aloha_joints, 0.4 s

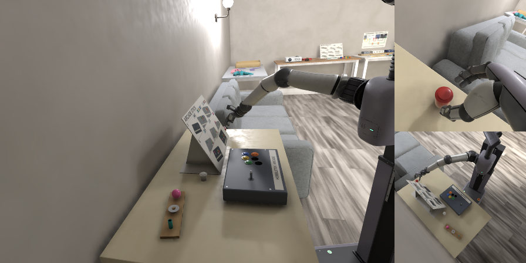R joints 109 33 -32 61 51 -1 23, 525 -625 50, 54 -4 -84, -7 -100 1, 44, tips 13 11 105, 20 68 105, 5 68 105, -8 34 55. Torso joints 743. Base. Camera 716 707 553, 0 -93 -37, -100 4 -9
[1.897, 0.569, -0.553, 1.072, 0.888, -0.015, 0.401, 0.55, 0.013, 0.011, 0.105, 0.020, 0.068, 0.105, 0.005, 0.068, 0.105, -0.008, 0.034, 0.055, 0.743, 0.000, 0.000, 0.000]

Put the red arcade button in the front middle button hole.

[1.688, 0.521, -0.622, 0.888, 0.975, -0.113, 0.537, 0.37, 0.013, 0.018, 0.105, 0.020, 0.059, 0.105, 0.005, 0.059, 0.105, -0.008, 0.034, 0.055, 0.743, 0.000, 0.000, 0.000]
